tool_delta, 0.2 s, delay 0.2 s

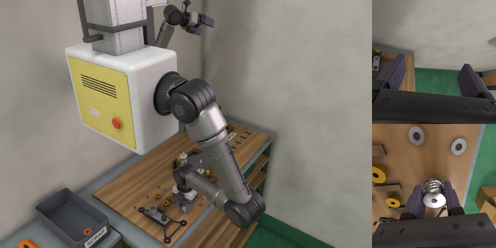R -14 926 875, 0 100 0, 86 0 -52, 35. L 85 281 1381, 84 39 39, 54 -49 -68, 94. Base. Camera 972, -1 51 86, 100 1 0

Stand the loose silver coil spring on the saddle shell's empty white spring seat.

R500500494500500500489 L500500500
